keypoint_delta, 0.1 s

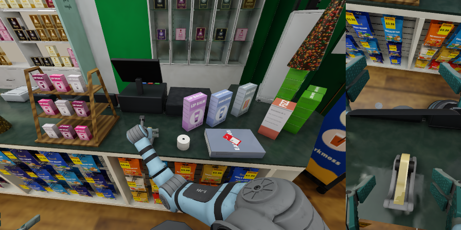R -145 506 537, -3 67 74, 100 0 5, 98. L -504 524 153, 1 58 81, 100 -5 2, 120. Camera 596, 0 58 82, 100 0 0

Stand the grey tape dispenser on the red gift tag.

R493523513524494513499494499 L500500500
